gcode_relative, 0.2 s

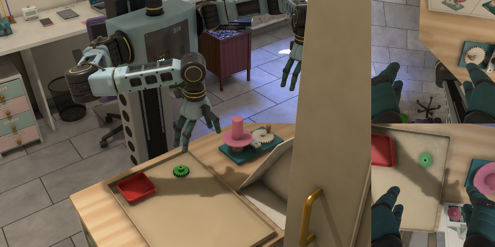R 498 -202 169, 0 0 -100, 0 100 0, 112, tips 19 -65 131, 19 65 131, -19 65 131, -19 -65 131. L 518 247 188, 0 0 -100, -2 -100 0, 112, tips 19 65 131, 19 -65 131, -19 -65 131, -19 65 131. Base. Camera 1233 -799 862, -66 50 -56, 64 77 -7

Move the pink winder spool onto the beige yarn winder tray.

T1 G91 G1 X0.4 Y19.4 Z21.2 A0.0 B0.0 C-1.2 S91.4
T1 M100 (thumb) 0.0 5.0 0.0
T1 M100 (index) 0.0 -5.0 0.0
T1 M100 (middle) 0.0 -5.0 0.0
T1 M100 (ring) 0.0 5.0 0.0
T2 G91 G1 X7.8 Y-5.4 Z-5.7 A0.0 B-0.1 C-7.7 S90.9
T2 M100 (thumb) 0.0 -6.4 0.2
T2 M100 (index) 0.0 6.1 0.2
T2 M100 (middle) 0.0 6.1 0.2
T2 M100 (ring) 0.0 -6.1 0.2
